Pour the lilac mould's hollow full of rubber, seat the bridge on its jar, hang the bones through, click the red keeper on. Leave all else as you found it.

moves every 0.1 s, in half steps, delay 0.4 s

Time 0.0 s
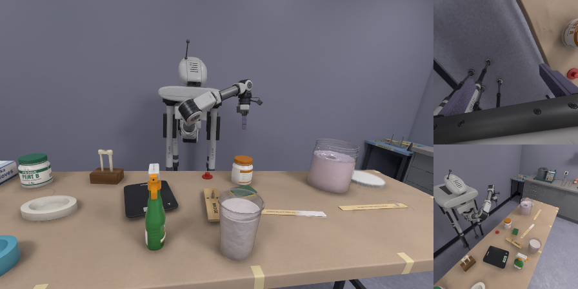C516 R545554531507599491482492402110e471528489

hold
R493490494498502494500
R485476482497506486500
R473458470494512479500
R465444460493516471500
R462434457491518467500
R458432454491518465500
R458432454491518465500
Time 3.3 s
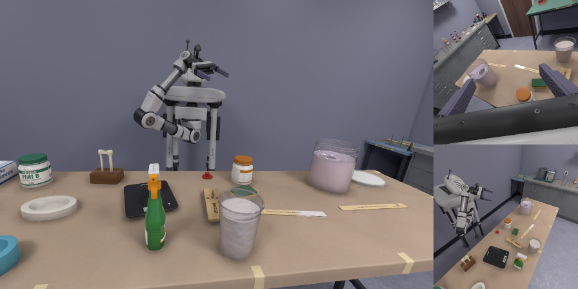C516 R502490484569535436428519433110e415541498

R450536434496540506500e472506522
R450536434496540506500
R452538433495540504500
R450538434495540504500
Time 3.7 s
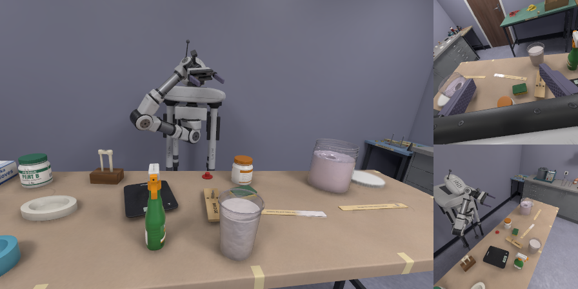C516 R494497471549534420413515453110e409544501

R451538435495540504500
R451536435496540506500
R451536435496540506500
R450538438495540504500
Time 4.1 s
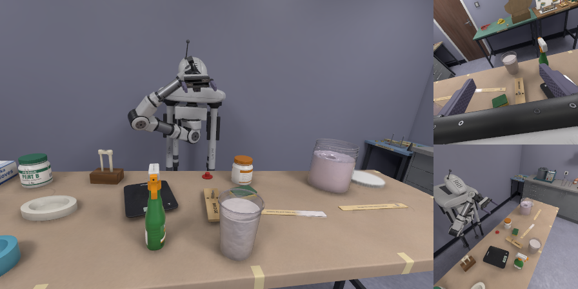C516 R484505457524532408403510479110e404545505

R450538438495540504500
R451536440495540504500e512490493
R451536440495540504500
R451536442495540504500
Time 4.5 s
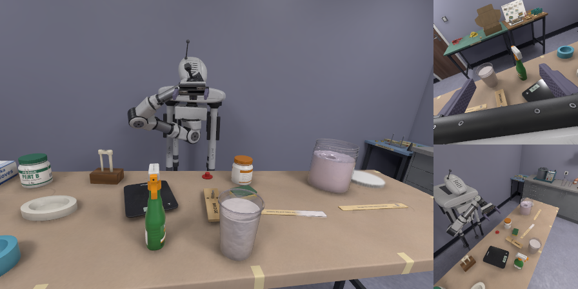C516 R474512444496530405400506506110e401544508

R451536442496540506500
R454536443496540506500
R453536441495540504500
R452536444495540504500
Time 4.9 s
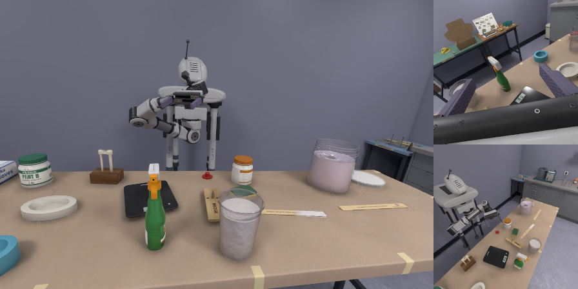C516 R463520431468526409406504534110e403542508

R453536445495540504500
R455538445497540503500e544492470
R455538445498540505500e549486472
R455536447498540505500e553496466
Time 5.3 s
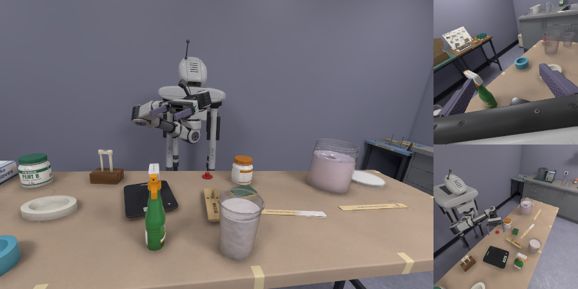C516 R454528419443522421419503559110e408540504

R455538447498538505500e557508460
R457540446500538504500e564506462
R463534454500534504500e563508464
R473526465501526502500e556508472
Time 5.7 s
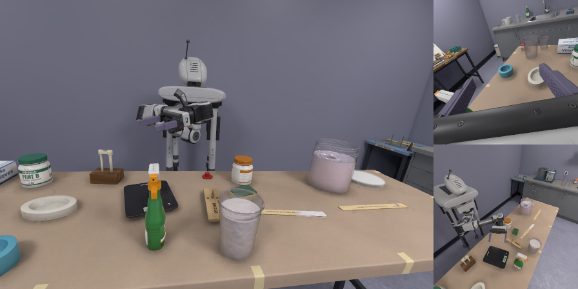C516 R444536408422518440439501580110e417538498

R486516480500514500500e534506482
R494506491
R500500500500500500500
hold
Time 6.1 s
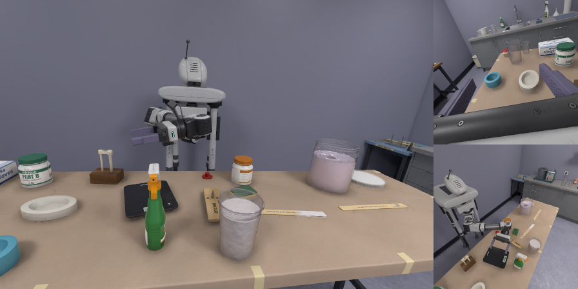C516 R436543398408514462462501592110e430540490

hold
R500494500e500492500
R500480500e500480500
R500464500e500466500
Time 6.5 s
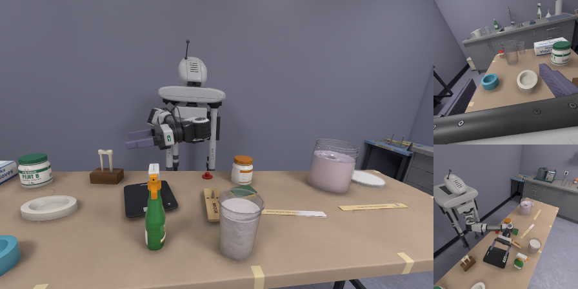C516 R434544396407514466466500594110e434540488

R500454500e502456499
R500448500e503452501
R500450500e503454501
R500456500e500458500
R500458500e500458500
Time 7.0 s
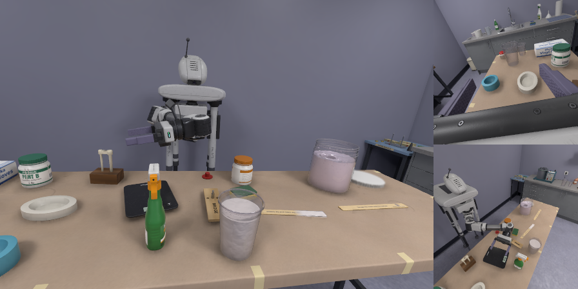C516 R434540396407514466466500594110e434537488

R500462500e499460498
R500458500e500458500
R500460500e500458500
R500460500e500460500
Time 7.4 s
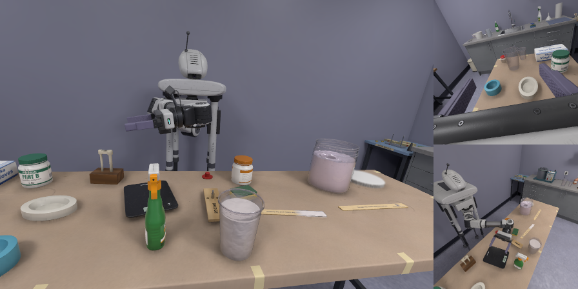C516 R434530396407514466466500594110e435527488

R500460500e500460500
R500460500e500460500
R500460500e500460500
R500464500e499462498
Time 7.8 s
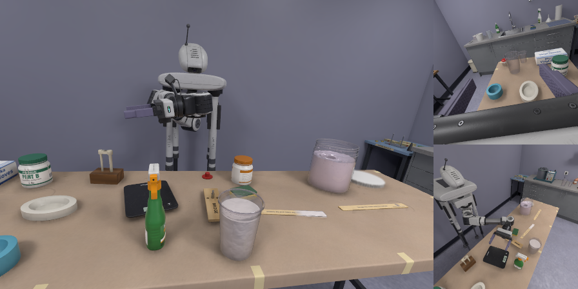C516 R434522396407514466466500594110e435519488

R500472500e497464497
R500484500
hold
hold
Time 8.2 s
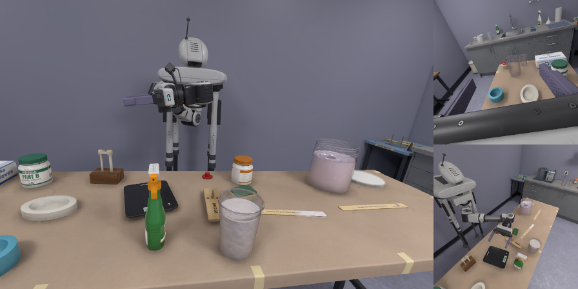C516 R434514396407514466466500594110e435510488

hold
R500498500
hold
B501502500
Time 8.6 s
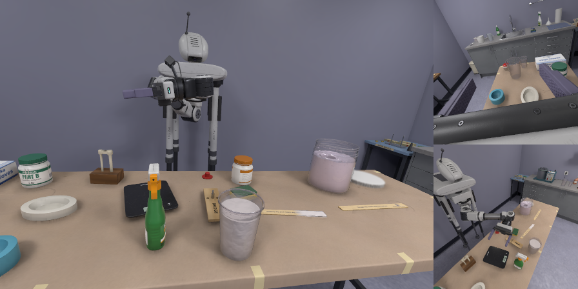C516 R434510396407514466466500594110e434506488

B502506501
B504511502
B506516503
B508521504
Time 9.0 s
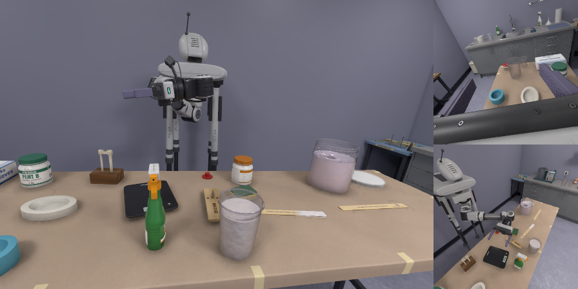C516 R434510396407514466466500594110e434506488

B509525505
B511530505
B512533506
B514537506
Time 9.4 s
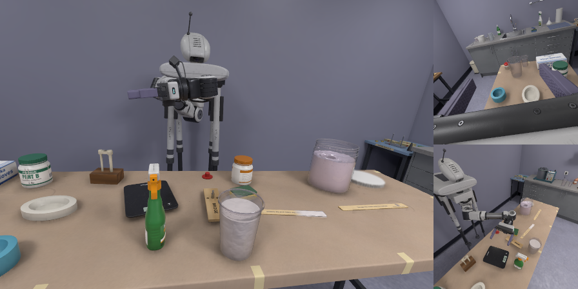C516 R439510395407514466465500594110e439506487

B515540507
B516542507
B516544508
B516545509
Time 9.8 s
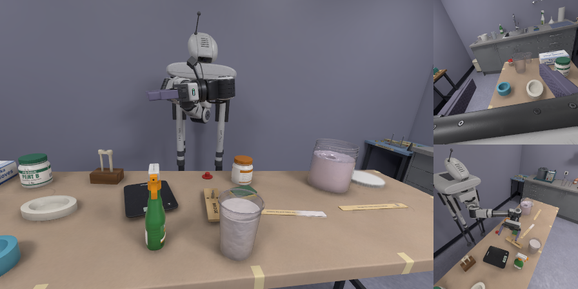C516 R454510391408514464464500593110e453506482

B516546509
B517546508
B517546508
B517545508
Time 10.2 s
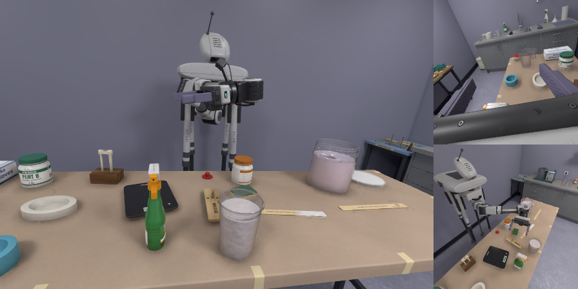C516 R477510385408514462462500593110e473506477

B516543508
B515541507
B514538507
B513535506
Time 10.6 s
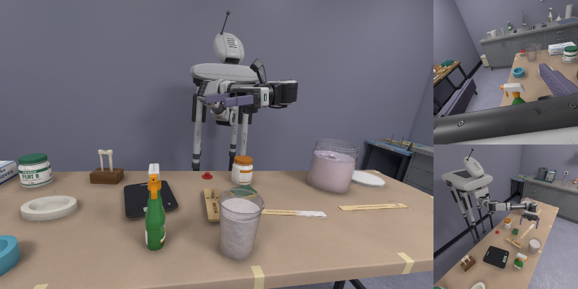C516 R502510379409514460460500592110e496506471

B511531506
B510528505
B508523504
B507519503
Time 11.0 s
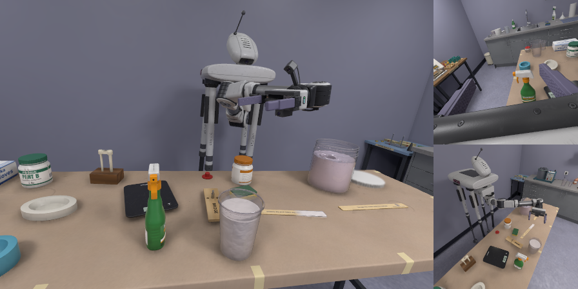C516 R524510375410514458458500591110e516506466

B505513503
B504509502
hold
hold
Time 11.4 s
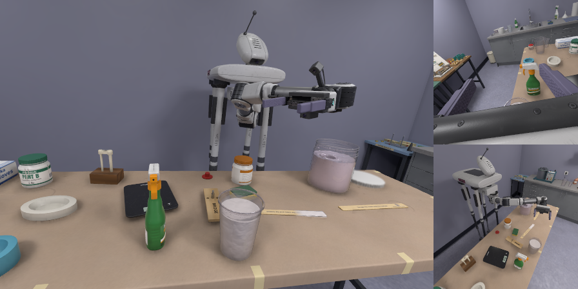C516 R540510372411514457457500590110e530506463

hold
hold
hold
hold
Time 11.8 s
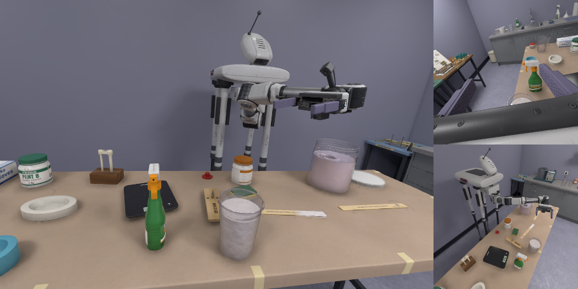C516 R546510371411514456456500590110e536506462

R500518500
R498540501e495506498
R497570499e493510498
R497586499e496514495
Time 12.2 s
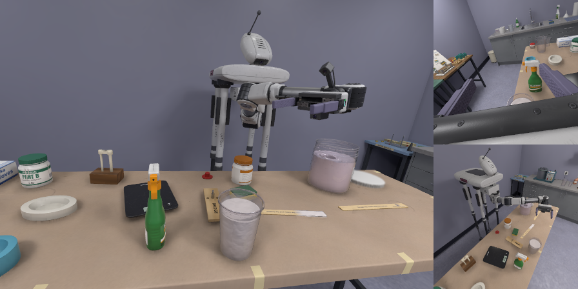C516 R545510371411514456456500590110e535506462

R497600499e497522493
R497604499e501522491
R496608501e503524490
R496608501e508524488
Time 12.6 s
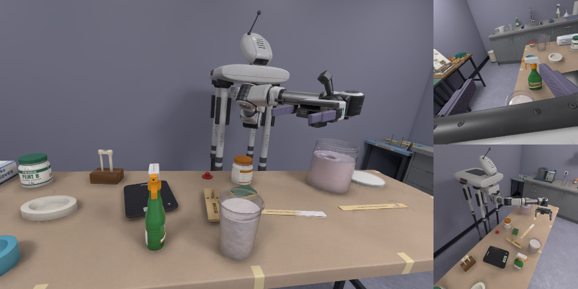C516 R545517371411514456456500590110e535507462

R496608500e512528487
R497606499
R498604501
R498596501e512540487
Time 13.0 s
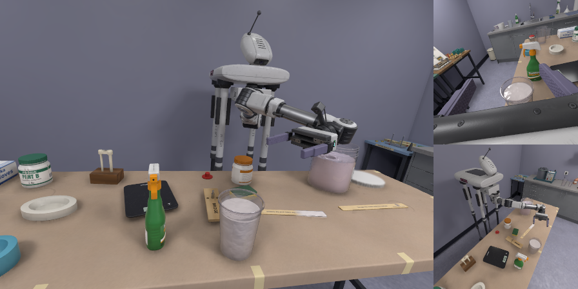C516 R544538371411514456456500590110e534512460

R496576500e517526489
R498554501e514518492
R498528501e505512496
Re501508497
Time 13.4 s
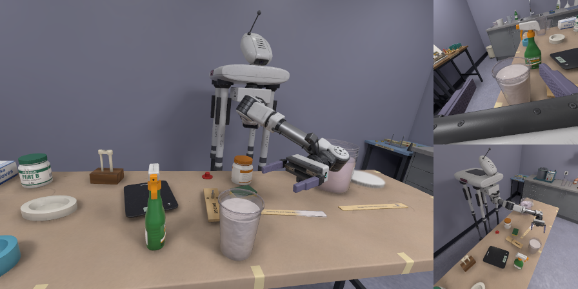C516 R544560371411514456456500590110e536520457

R500500500
hold
R497502499
R487512494500500504500
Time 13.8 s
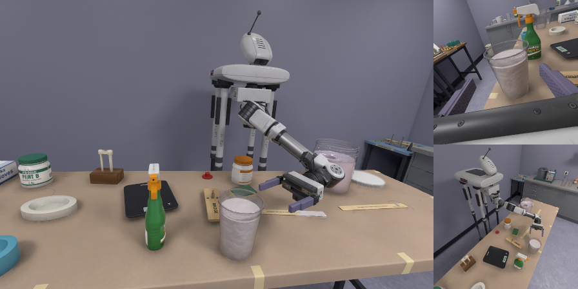C516 R543572371411514456456500590110e539524455

R472524489497502508500
R457538483494500511500
R446546478494500513500
R444542477495500510500
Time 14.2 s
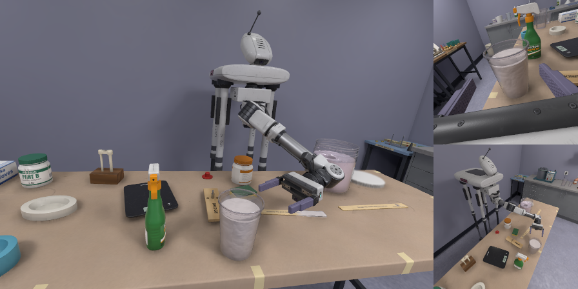C516 R543573371411514456456500590110e538524455

R448530477497500508500
R453518478498500505500
R455514479499500503500
R455508479
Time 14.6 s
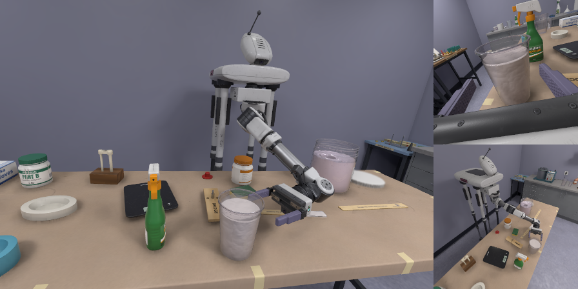C516 R534580368410505456456500590110e538530455

R455506479
R458506480
R463506482
R477504490
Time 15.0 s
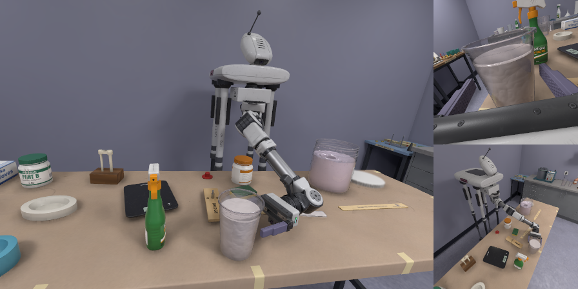C516 R524584363410502457457500590110e536536454

hold
hold
hold
R500498500500500500496
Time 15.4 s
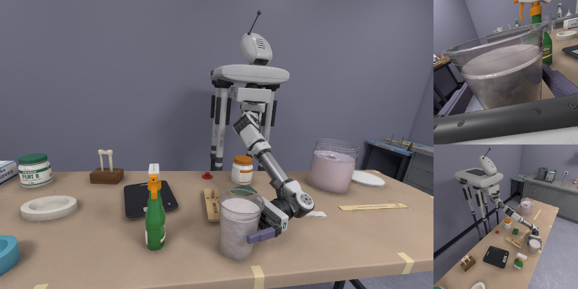C516 R516586359410502456456500590110e534538455

hold
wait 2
R500500500500500500496
hold
R502500499500500500496
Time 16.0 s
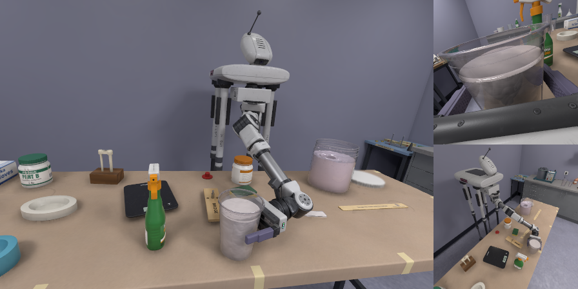C516 R515586359410502456456500590110e534538455

hold
R502500499500500500496
hold
R502502499500500500496
